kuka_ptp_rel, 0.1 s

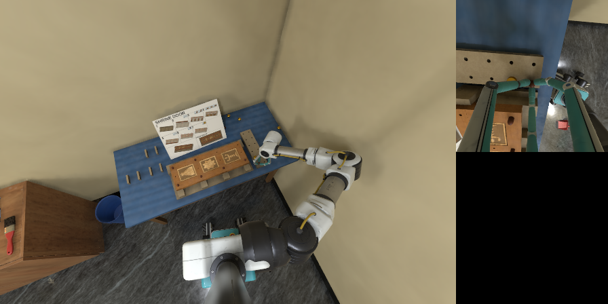R joints 70 55 -108 103 75 -56 -117, 493 -280 47, -3 12 -99, -98 19 5, 9, tips 0 -11 199, 10 5 199, -9 6 199. Torso joints 531. Base. Camera 37 -18 1235, 43 -5 -90, -13 -99 0

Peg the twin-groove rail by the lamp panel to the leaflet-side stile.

PTP_REL {A1 0.61, A2 0.13, A3 0.34, A4 2.66, A5 -0.77, A6 -1.37, A7 2.52}
GRIP(0.0)
